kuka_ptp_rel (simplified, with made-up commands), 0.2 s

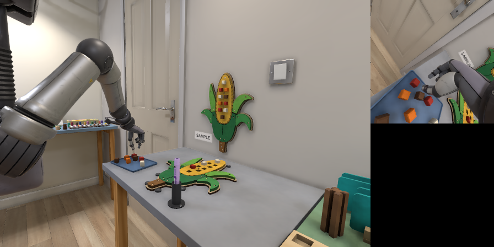R joints 144 -2 46 103 -79 -36 83, 480 113 61, 0 -1 -100, 97 23 0, 11, tips 12 22 104, 13 56 106, 5 36 62, -9 34 55. Torso joints 607. Base. Camera 99 -676 286, 65 75 -13, 76 -65 2

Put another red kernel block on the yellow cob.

PTP_REL {A1 -0.23, A2 -1.33, A3 -0.24, A4 -0.11, A5 -0.61, A6 0.56, A7 1.58}
